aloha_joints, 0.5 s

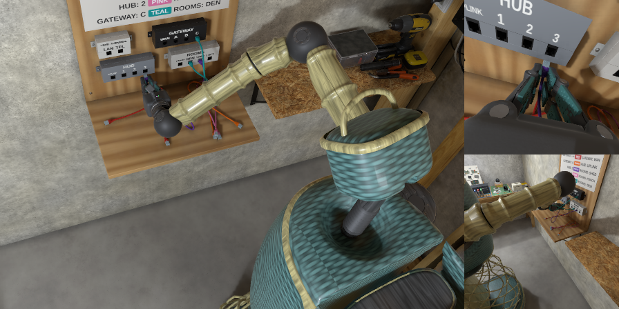R joints 104 5 52 96 24 79 126, 889 120 988, 96 -9 -27, -10 -100 0, 12. Torso joints 693. Base. Camera -175 522 2260, 45 -35 -82, -46 -88 12
[1.808, 0.082, 0.900, 1.681, 0.414, 1.379, 2.207, 0.11, 0.693, 0.000, 0.000, 0.000]

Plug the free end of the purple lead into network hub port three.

[1.781, 0.037, 0.834, 1.667, 0.230, 1.532, 2.308, 0.00, 0.694, 0.000, 0.000, 0.000]
